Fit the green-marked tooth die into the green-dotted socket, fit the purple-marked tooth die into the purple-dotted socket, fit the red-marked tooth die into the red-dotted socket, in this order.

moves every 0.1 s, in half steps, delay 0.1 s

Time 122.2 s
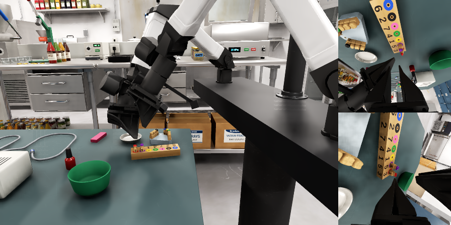C517 R470568407501554416518417447000 L476559406443582498504500400018

L491536477499476504500
L494538484499484504500
L497528491
hold
L499506497500498500500
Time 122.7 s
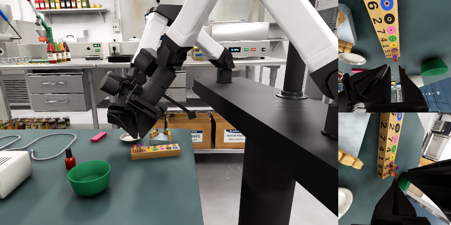C517 R470568406501554416518417447000 L475564403441580492515500401018

hold
R501504496 L499506494
R500512493498500499500 L499512494498496499500
R498518489 L499520494
R498522489 L497524493499496502500
R499520487 L498520496
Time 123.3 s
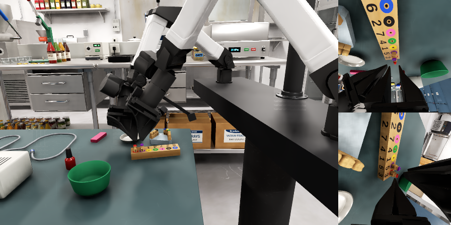C517 R470570405501554416518417447000 L475567403441580490516500401018

R499518490497500501500 L496516495499496502500
R498514492 L497514493
R499510494
hold
L498504499
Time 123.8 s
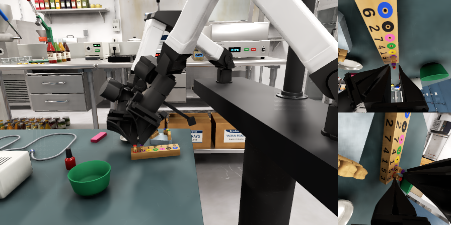C517 R470573404501553415518416448000 L475569403441580490517500401018

hold
R501504498500498500500
R501510498 L498510499
R504516498500496500500 L500514500502500501500
R506518499 L498516499
R506516499 L501514503503500499497
R504514501 L501512498501500498500
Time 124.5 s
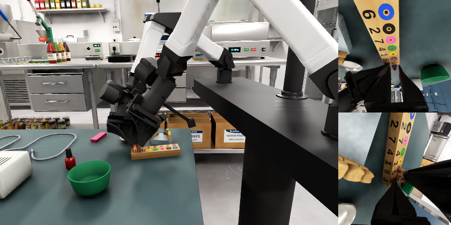C517 R470575404502553415519416448000 L474571403441580490517501401015

R507522504506500499500
R515548517515502495500
R523578534527506491500 L499506497498500499495
R537610553539508488500 L501506498
R548636570549510484500 L499506497500500500497
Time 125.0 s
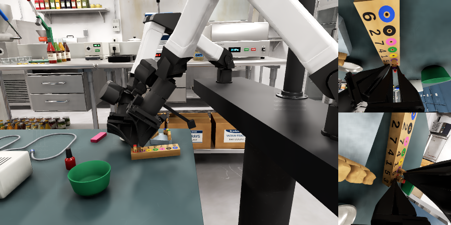C517 R470576404501554416519417448000 L475571403441580491516501401010

R552640570551510484500
hold
R550638573
hold
L500502500
L487484506503498507500
L475464510505498511500
L475460510504498512500
L480458513
L481456507504498508500
L488456504503498507500
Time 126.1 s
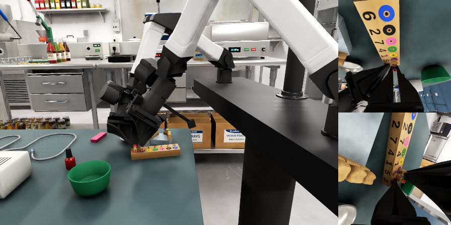C517 R470576404501554416519417447000 L474570403441580491517501401009

L494458506502500504500
L496466499501500503500
L500480500
L502490497498500499500
hold
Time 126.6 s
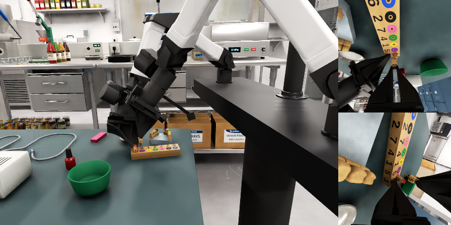C517 R470576404501554416519417447000 L474564403440579491516502401009

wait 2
R537604553539508488500
R523568534527506491500
R511532519515504495500
R503500509506500499500 L498488503
R503478514503500499500 L499476516500496500500
R500462529504500501500 L501462534501492498500
R493448558508502503500 L509456570502484497500
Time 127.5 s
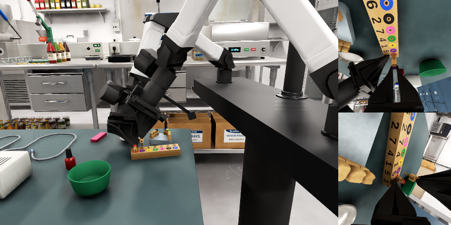C517 R471574406503554416517417448000 L475563404441580490518500402009

R483442584508504505500 L517462598502480497500
R489454605509506504500 L530480611499476497500
R499474614512506500500 L542496604497474498500
R515490615512504496500 L547512588494476498500
R524494616512504496500 L544518572494480501500
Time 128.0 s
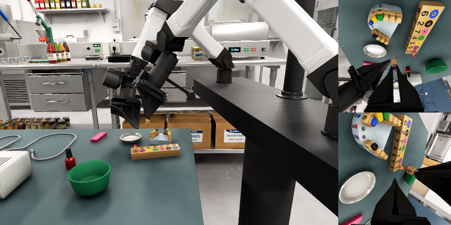C517 R469565427499560420517421441000 L480556427445581481535501406009

R532494615511504495500 L534524551496488502500
R536492610509504494500 L522526531498492503500
R540494596506504494500 L512520518
R539496578505502496500 L504512508
R534502561505502496500 L501504503
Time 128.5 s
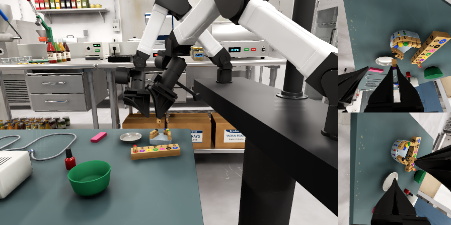C517 R477565452500566425511425435000 L487561436446580475542500409009

R525506543
R515506524
R507500512500500500500
hold
R499498502
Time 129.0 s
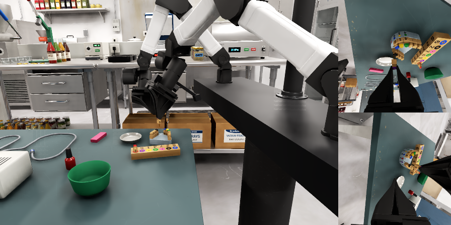C517 R482566459500567426509426434000 L487561436446580475542500409009

L500506500
L501516498499504502500
L499524497499506502500
L501530496499506502500
L501526498
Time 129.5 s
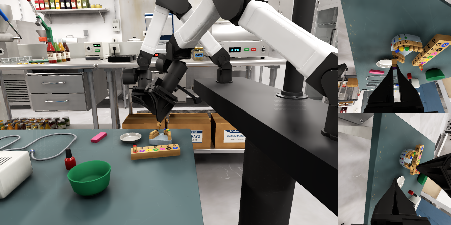C517 R482566459501567426509426434000 L487565436445580476540500408009

L500520500
L502518501
hold
hold
hold
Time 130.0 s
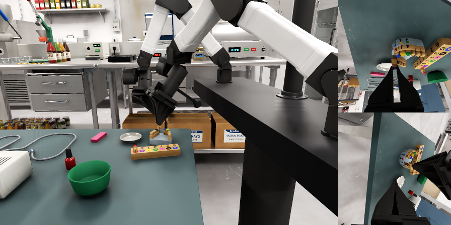C517 R482566459501567426509426434000 L486567436444580478539502408009

L504510493497500498500
L505510492495500497500
L507510493
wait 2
L497498505502500501500
L492490512505498503500
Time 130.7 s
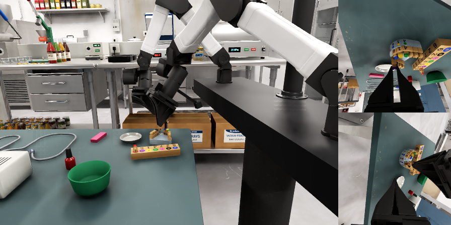C517 R482566459501567426509426434000 L487567435445580476540500408009

L492488512505498503500
hold
hold
L499496504
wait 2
L500498500499500502500
L501500498497502501500
L499502497
L499502497
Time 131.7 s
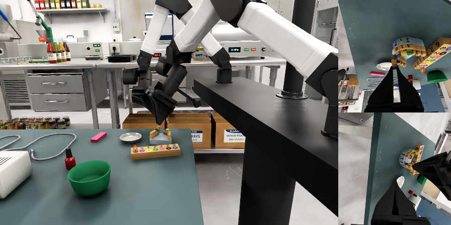C517 R482566459501567426509426434000 L486566436444580477540501408009

hold
hold
L504508493498498499500
L505512489497494498500
L507512493496494499500
hold
